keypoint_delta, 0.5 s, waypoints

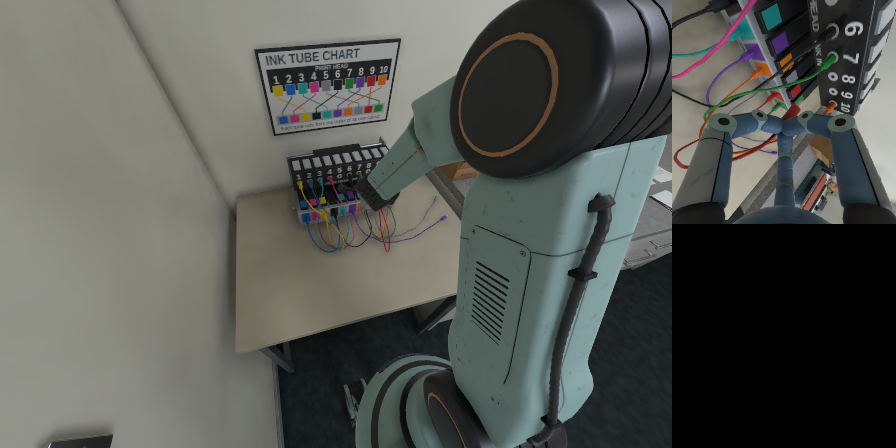R 120 526 537, 12 73 67, 62 -59 52, 1, tips 0 -9 132, 5 3 130, -7 6 133. Base. Head -14 52. Camera 1556, 0 78 62, 100 0 0

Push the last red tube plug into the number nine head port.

R538516583515486512510490505t500511492i489494491m514490487
